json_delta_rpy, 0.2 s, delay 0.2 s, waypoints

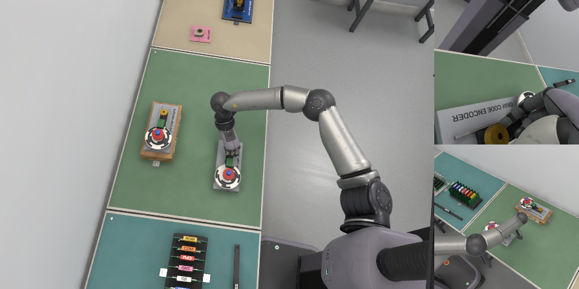R 430 -338 889, 0 -1 -100, -58 81 -1, 20, tips 13 17 105, 12 62 105, 6 37 61, -8 34 55. Base. Camera 475 132 1894, 1 -43 -90, -98 -20 9

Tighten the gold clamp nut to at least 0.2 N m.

{"arm": {"position": {"x": -0.1, "y": 0.7, "z": 0.6}, "rotation": {"roll": 0.9, "pitch": 0.3, "yaw": 61.1}, "grip": 0.25, "thumb": {"thumb_x": 0.3, "thumb_y": -0.2, "thumb_z": 0.0}, "index": {"index_x": 0.0, "index_y": -0.8, "index_z": -0.1}, "middle": {"middle_x": 0.0, "middle_y": 0.1, "middle_z": 0.5}, "ring": {"ring_x": 0.0, "ring_y": 0.0, "ring_z": 0.2}}, "base": {"forward": 0.0, "left": -0.2, "turn_left": 0.0}}
